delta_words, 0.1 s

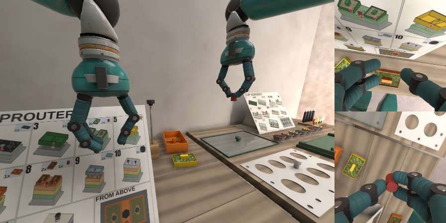R 213 12 364, 3 100 -3, 68 -4 -73, 7, tips 0 -13 145, 12 11 146, -12 11 146. L -116 100 209, 0 100 0, 90 0 43, 25, tips 0 22 145, 12 -21 147, -12 -21 146. Base. Camera 313, 0 20 98, 100 0 0

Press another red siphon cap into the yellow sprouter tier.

R left 1 close 7t500508497i500493497m500493497 L left 1 open 1t500500500m500500500 B500500526
